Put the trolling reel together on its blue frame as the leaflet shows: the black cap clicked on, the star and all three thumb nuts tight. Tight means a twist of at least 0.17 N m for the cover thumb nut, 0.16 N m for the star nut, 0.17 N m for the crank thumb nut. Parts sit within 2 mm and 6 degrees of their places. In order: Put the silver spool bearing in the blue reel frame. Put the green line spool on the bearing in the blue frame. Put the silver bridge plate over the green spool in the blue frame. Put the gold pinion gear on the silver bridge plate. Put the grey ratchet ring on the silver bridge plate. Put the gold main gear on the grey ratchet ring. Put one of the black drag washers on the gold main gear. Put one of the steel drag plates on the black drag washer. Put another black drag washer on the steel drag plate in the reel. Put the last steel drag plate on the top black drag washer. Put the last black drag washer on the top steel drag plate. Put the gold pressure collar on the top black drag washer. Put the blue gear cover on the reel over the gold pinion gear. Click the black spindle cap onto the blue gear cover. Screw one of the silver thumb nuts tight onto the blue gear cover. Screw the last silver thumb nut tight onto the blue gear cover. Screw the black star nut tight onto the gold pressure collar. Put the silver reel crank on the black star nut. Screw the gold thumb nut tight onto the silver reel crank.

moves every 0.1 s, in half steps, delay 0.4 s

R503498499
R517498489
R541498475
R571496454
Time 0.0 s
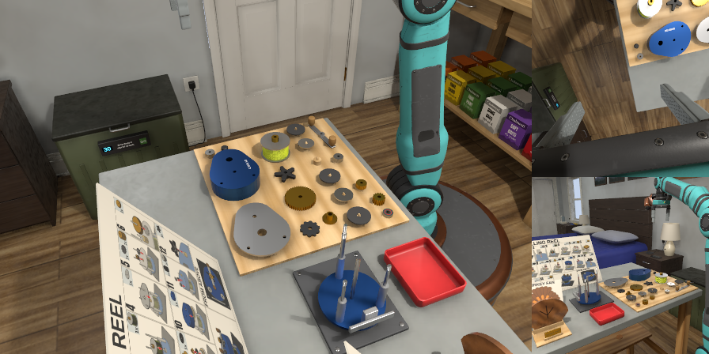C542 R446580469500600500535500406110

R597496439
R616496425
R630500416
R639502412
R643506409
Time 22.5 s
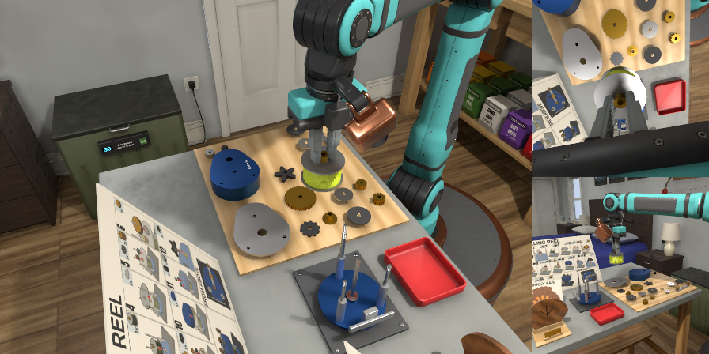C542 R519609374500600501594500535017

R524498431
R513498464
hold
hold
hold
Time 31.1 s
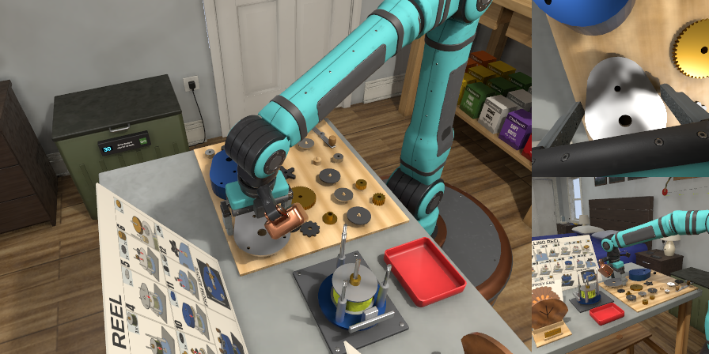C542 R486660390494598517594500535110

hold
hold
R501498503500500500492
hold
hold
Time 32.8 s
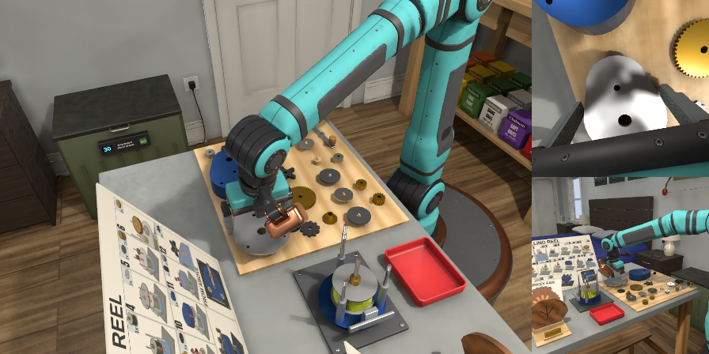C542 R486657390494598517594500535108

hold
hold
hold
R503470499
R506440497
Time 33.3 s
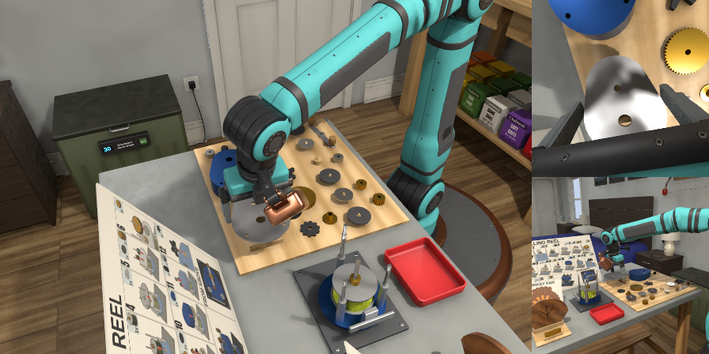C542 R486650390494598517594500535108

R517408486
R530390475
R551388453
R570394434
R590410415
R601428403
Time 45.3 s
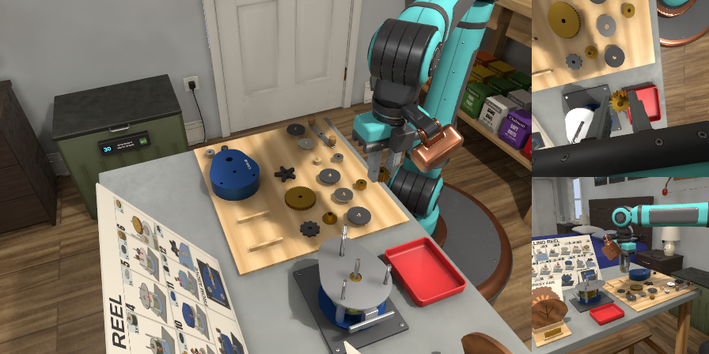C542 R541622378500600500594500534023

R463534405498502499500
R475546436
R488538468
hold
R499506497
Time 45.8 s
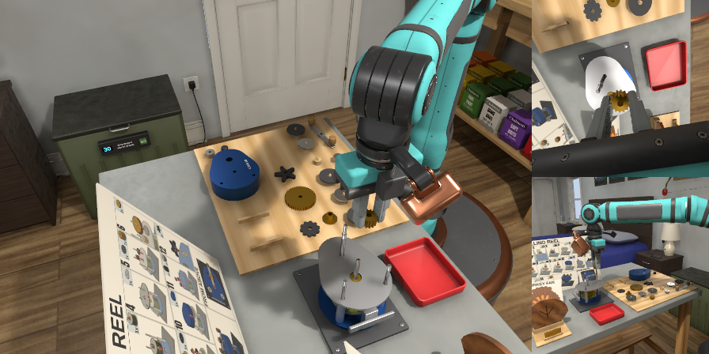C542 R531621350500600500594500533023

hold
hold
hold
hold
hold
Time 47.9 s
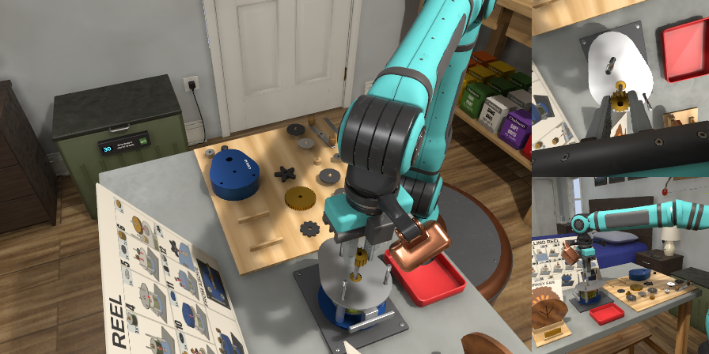C542 R528631344500600500595500532023

R501528503
hold
hold
hold
R502498501498500499514
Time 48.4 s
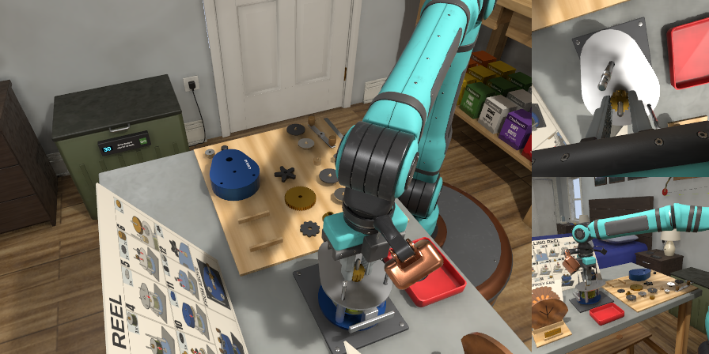C542 R528640344500600500595500532023

R502498501498500499510
hold
R501496503500500500500
hold
hold
R501498503
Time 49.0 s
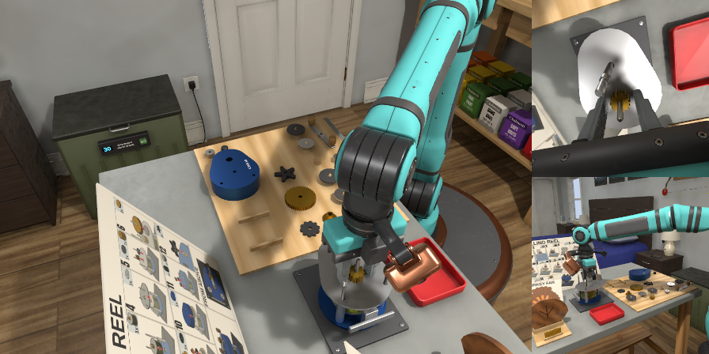C542 R528641344500600499595500532033

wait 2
R501468503
R501436503
R500398504
R498380512500496500500
R487396550500480500500
R472426592500462500518
R460460631500446500500
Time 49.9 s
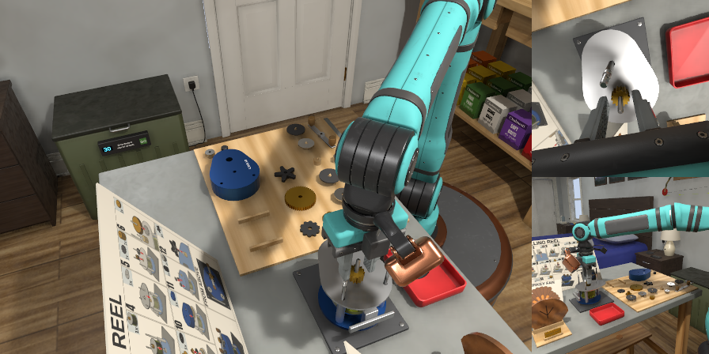C542 R528634344500600499595500532033

R453482652500438500500
R450506658502436501500
R451532653502436501500
R459572630502436501500
R469608602502436501500
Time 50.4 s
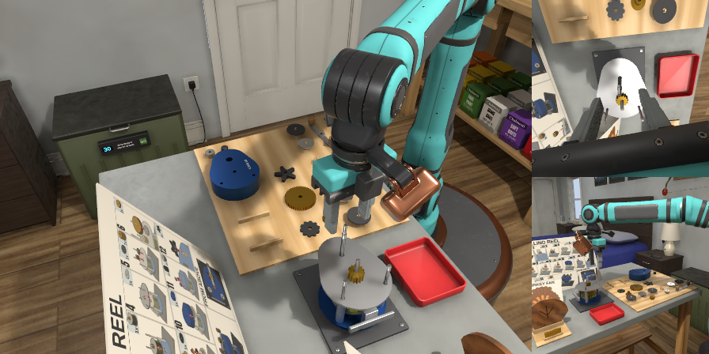C542 R522620361501600499584500554051

R480630569502440501500
R488634543502444501500
R494620524502456501500
R500600513502468501500
R501566507
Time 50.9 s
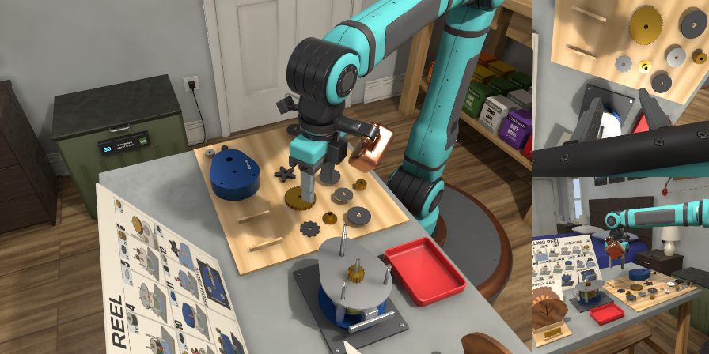C542 R514634384501600499553500585051

hold
hold
hold
hold
hold
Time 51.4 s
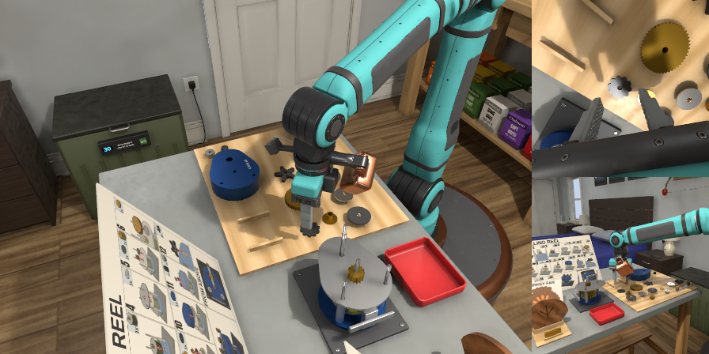C542 R513652387501600500534500594051

hold
R502520501499500502500
R499540502
R499550502
R499546502
R502530501
hold
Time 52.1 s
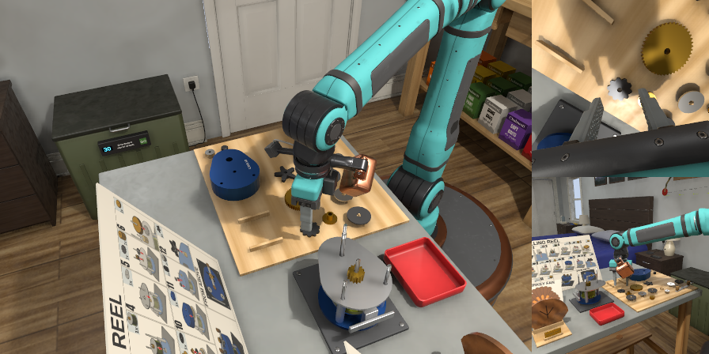C542 R513654387500600500534500594051

hold
hold
hold
R502498501500500500477
hold
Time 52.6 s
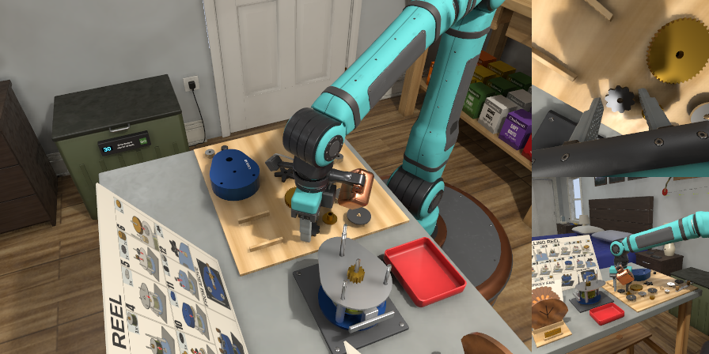C542 R513662387500600500534500594051

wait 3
R501498503500500500491
hold
hold
R502482501
R500464500
R500444500
R502438501
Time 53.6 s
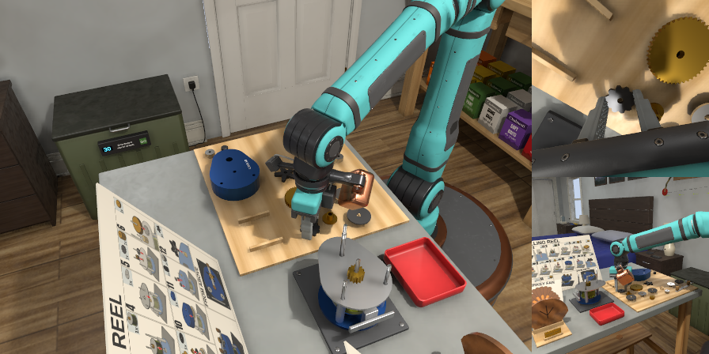C542 R513662387500600500534500594037

R501450503
hold
hold
hold
hold
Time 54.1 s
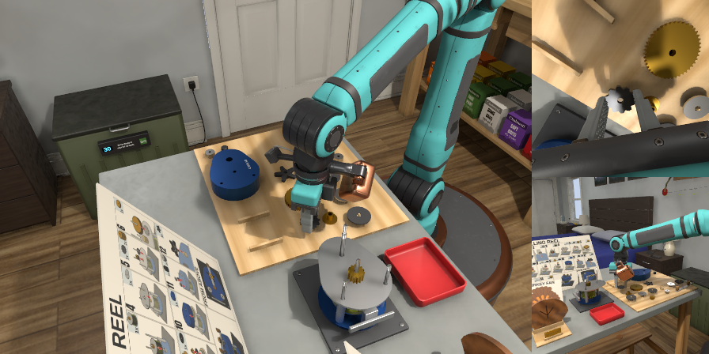C542 R513654387500600500534500594037

R503472499500514500500
R504444497500530500500
R505414491500548500500
R508394481500562500500
R514384462500572500500
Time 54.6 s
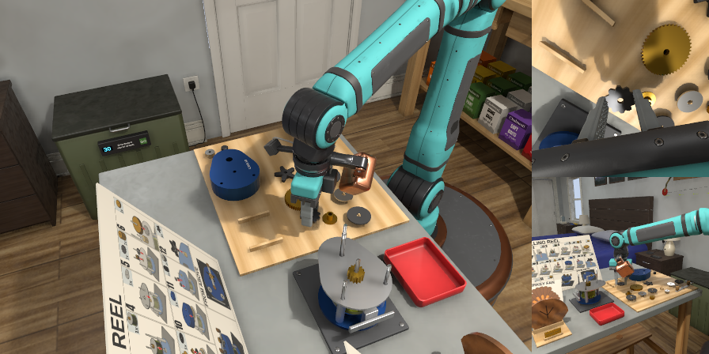C542 R513651387500600500535500594037

R522380444498580499500
R529394418498586499500
R537412399498586499500
R540440390498582499500
R539462391498572499500
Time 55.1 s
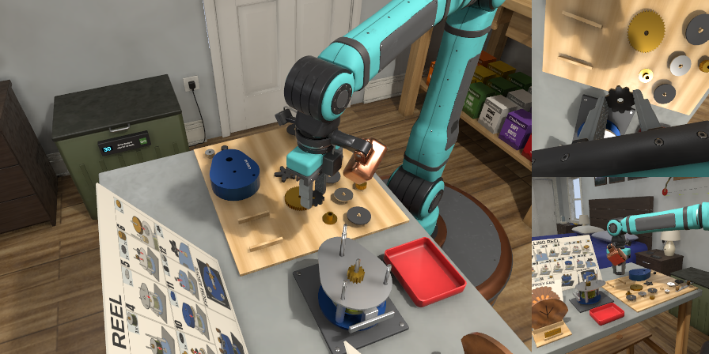C542 R515632382500600500570500572037

R535482403498558499500
R530492421498544499500
R520496447498528499500
R513496473
hold
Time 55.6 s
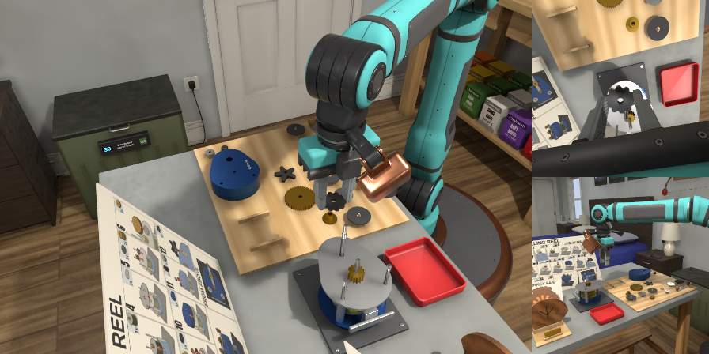C542 R521620362500600500596500526037

R503498499
hold
hold
R501504503
R500508504501498503500
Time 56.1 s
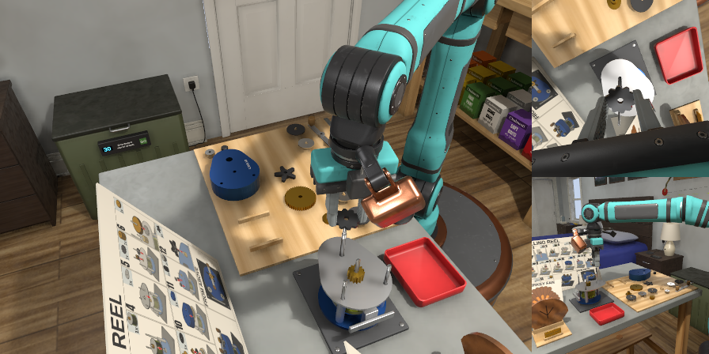C542 R524620355501600499599500514037

R500514504
R501518503
R501524503
R502530501
R501530503
R501528503
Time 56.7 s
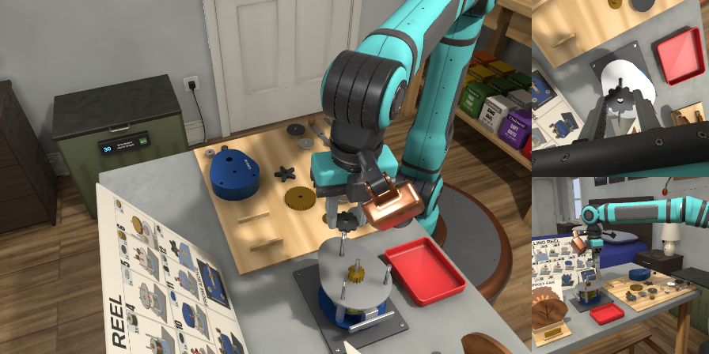C542 R524622355500600499599501515037

R501530503
R501538503
R501552503
R502564501
R501562503
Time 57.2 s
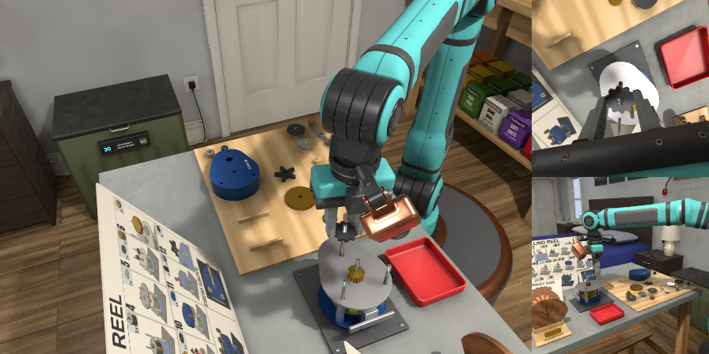C542 R524628355499600499599501515037

R501552503
R501532503
hold
hold
hold
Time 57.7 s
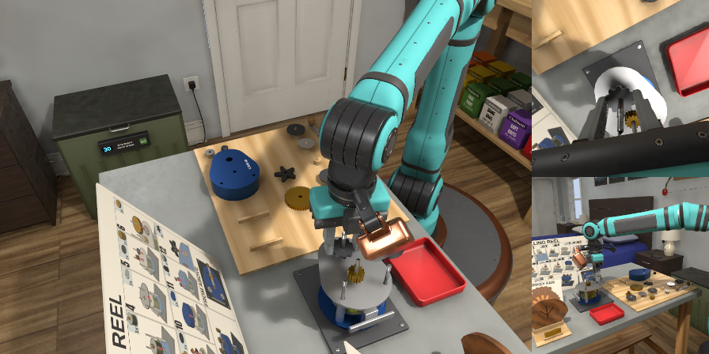C542 R524640355500600500599501515037

hold
R501498503500500500514
R501498503500500500510
hold
hold
hold
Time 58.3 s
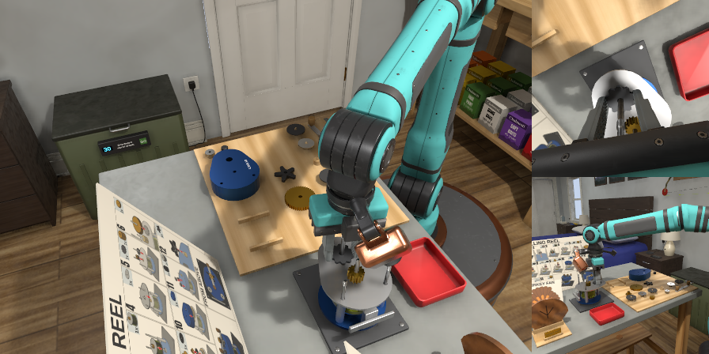C542 R524642355500600499599501515037

hold
R501466503
R501432503
R502390505
R500372513500500500535
R488392555500496500500
R476428603500492500500
R463464646500488500500
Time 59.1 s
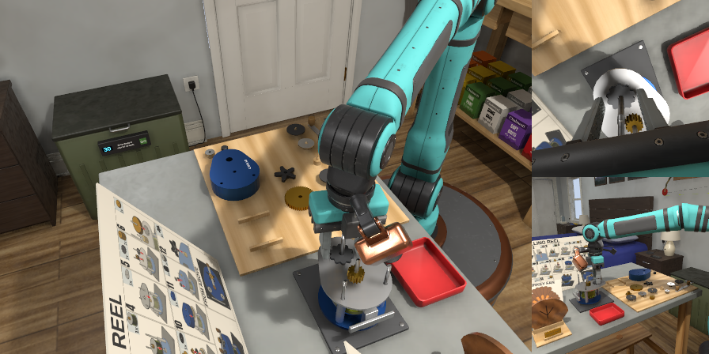C542 R524636355500600500599501515047

R459488667500486500500
R458510673500486500500
R459532671502486501500
R461564659502486501500
R466594641502486501500
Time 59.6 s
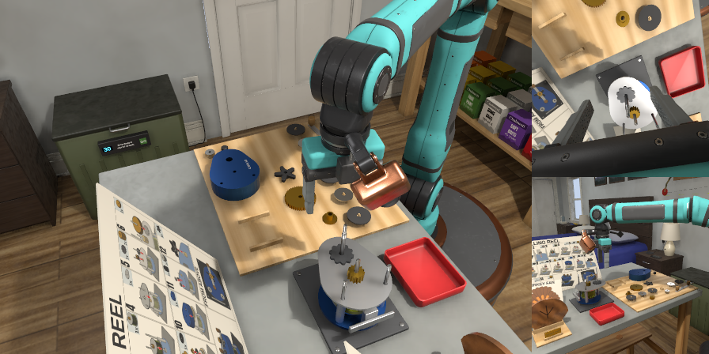C542 R520620371500600499598500519082

R475618609502486501500
R483628577502486501500
R490622547
R496604525502492501500
R500570513
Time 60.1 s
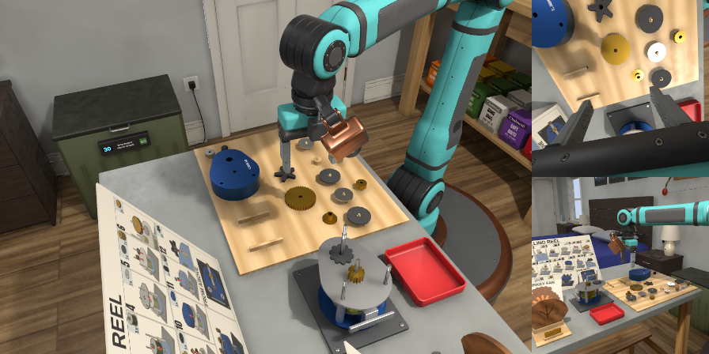C542 R511630401500600499596500529082

hold
hold
hold
hold
hold
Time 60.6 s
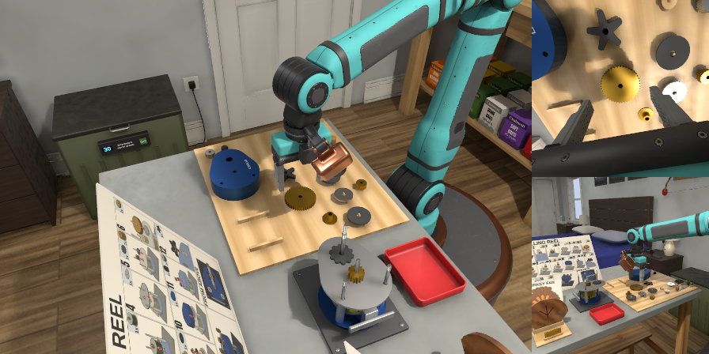C542 R509651409500600499594500535082

hold
hold
R501500498
hold
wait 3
R503520504502500501500
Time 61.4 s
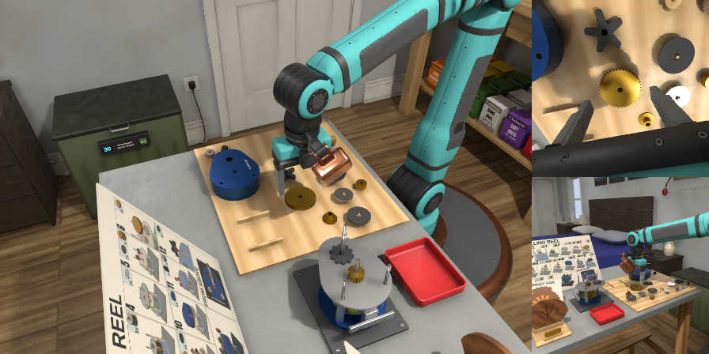C542 R509652409500600500594500535082

R503542504
R503554504
R501548503
R502532501
R500516500500500500500
hold
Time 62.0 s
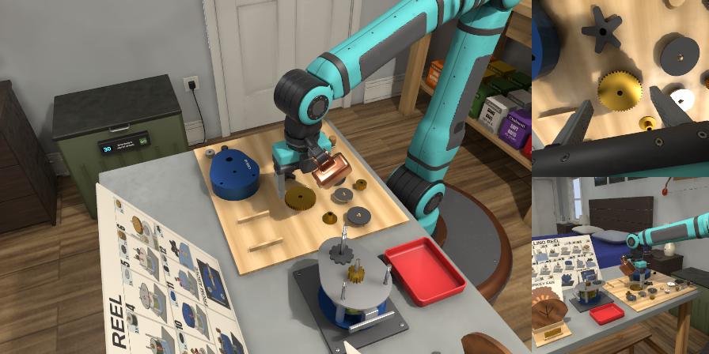C542 R509657409500600500594500535082

R502500501
hold
hold
R502498501500500500477
hold
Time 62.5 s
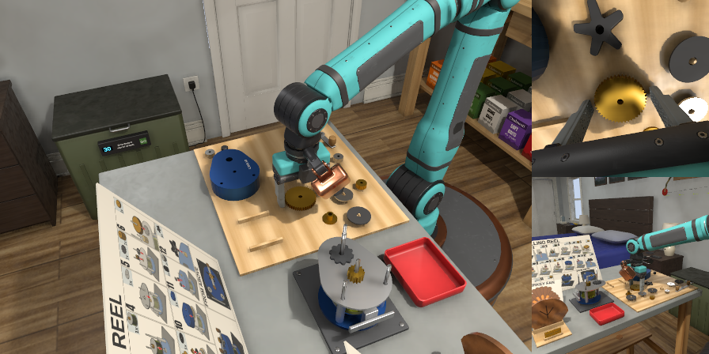C542 R509661409500600501594500535082

hold
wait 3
R502482501
R502464501
R502444501
R502436501
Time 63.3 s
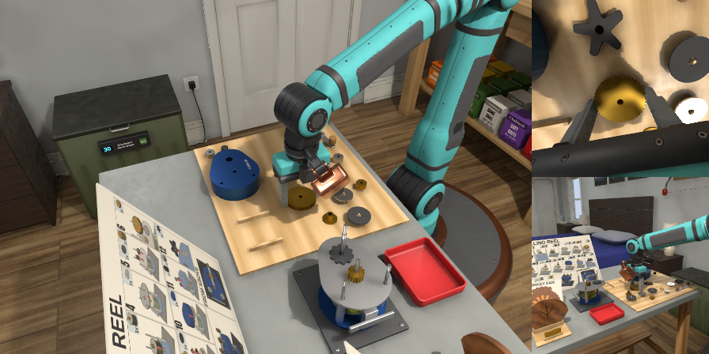C542 R509661409500600501594500535067

R502448501
hold
hold
hold
hold
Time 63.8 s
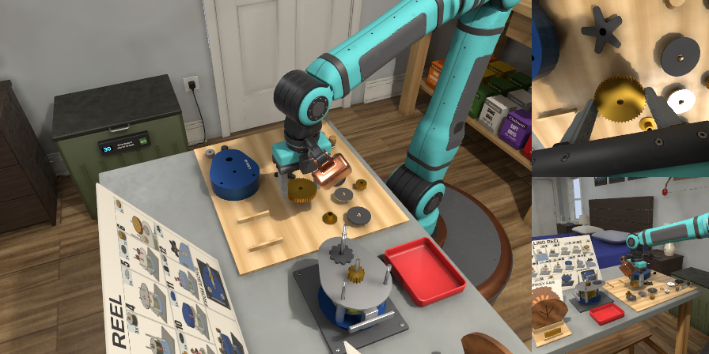C542 R509653409500600500594500535067

R501468498
R503438495500498500500
R506406481
R510388465500496500500
R518382434
R525386409500496500500
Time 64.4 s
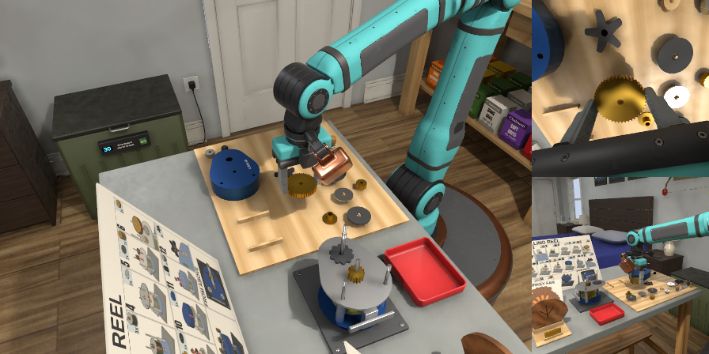C542 R509650409500600501594500535067

R533404381498496499500
R537424365498496499500
R542446352498496499500
R542462348
R541476354498496499500
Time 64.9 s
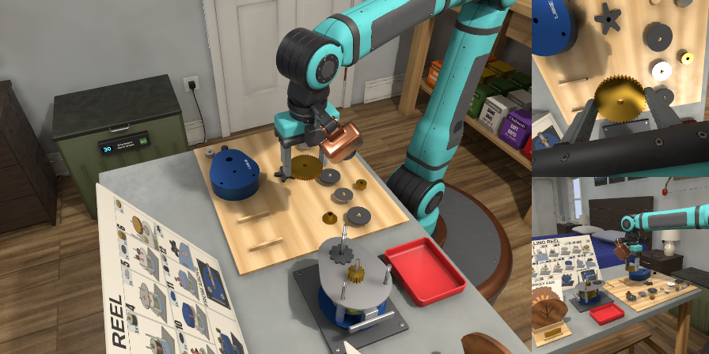C542 R512629398500600501593500537067

R537486365
R533494386
R528498406498498499500
R519498440
R511498467
